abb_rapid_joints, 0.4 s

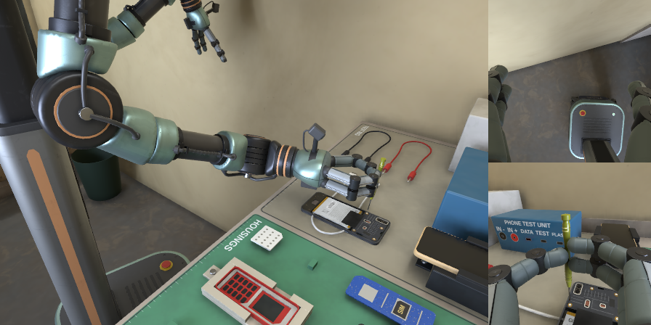R joints -25 9 92 82 57 27, 378 -477 88, 59 -80 -1, -80 -59 2, 0, tips 0 -10 130, 12 6 131, -12 6 131. L joints -4 2 129 1 -103 91, 440 242 161, 37 0 -93, 0 -100 0, 126, tips 0 75 145, 12 -74 147, -12 -74 147. Torso joints 794. Base. Camera -75 -741 398, 47 72 -51, 84 -55 0
T_ROB_R: MoveAbsJ [-25.3,8.5,91.5,82.2,57.1,27.4], vmax, fine, tool0;
T_ROB_R: g_MoveTo 0.0;
T_ROB_R: Set_thumb [0.0,-10.0,129.9];
T_ROB_R: Set_index [11.5,6.1,131.0];
T_ROB_R: Set_middle [-11.5,5.8,131.1];
T_ROB_L: MoveAbsJ [-4.2,1.6,129.3,1.3,-103.3,91.0], vmax, fine, tool0;
T_ROB_L: g_MoveTo 126.1;
T_ROB_L: Set_thumb [0.0,75.1,145.4];
T_ROB_L: Set_index [11.5,-74.1,146.5];
T_ROB_L: Set_middle [-11.5,-74.1,146.5];
Set_torso [793.9];
Set_base [0.0,0.0,0.0];

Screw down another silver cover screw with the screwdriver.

T_ROB_R: MoveAbsJ [-27.2,10.4,91.8,80.7,54.2,30.5], vmax, fine, tool0;
T_ROB_R: Set_thumb [0.0,7.0,119.9];
T_ROB_R: Set_index [11.5,-11.9,116.2];
T_ROB_R: Set_middle [-11.5,-12.3,114.1];
Set_base [0.0,0.1,0.0];
